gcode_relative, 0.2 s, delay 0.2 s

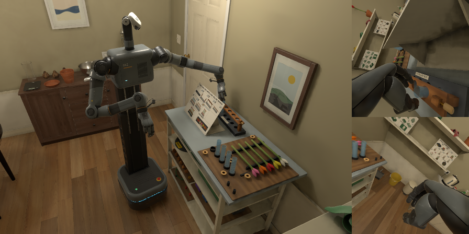R 488 -86 294, -1 0 -100, 99 -11 -1, 25, tips 17 26 123, 25 67 125, 6 68 125, -13 40 67. L 226 747 175, 27 31 -91, -74 67 1, 39, tips 16 -19 123, 26 -75 125, 6 -75 125, -13 -40 67. Base. Camera 1551 -531 1186, -71 42 -56, 51 86 0

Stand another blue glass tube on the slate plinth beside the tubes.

T2 G91 G1 X0.5 Y-0.2 Z0.3 A0.0 B0.0 C0.0 S39.2
